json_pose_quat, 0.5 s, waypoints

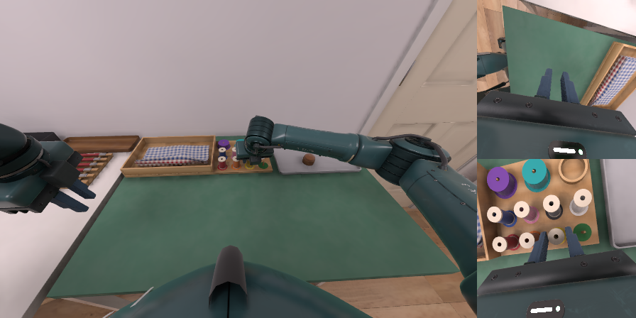R 547 -66 49, 50 2 -86, 6 -100 1, 33. L 317 312 152, 15 0 -99, 99 0 15, 18. Base. Camera 113 -4 437, 75 -3 -66, -4 -100 0
{"right": {"position": [0.547, -0.066, 0.049], "rotation": [0.002, -0.965, -0.031, -0.260], "gripper": 0.033}, "left": {"position": [0.317, 0.312, 0.152], "rotation": [0.052, 0.705, 0.705, 0.052], "gripper": 0.018}, "base": [0.000, 0.000, 0.000]}

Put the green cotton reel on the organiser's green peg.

{"right": {"position": [0.553, -0.094, 0.089], "rotation": [0.002, -0.965, -0.029, -0.261]}}
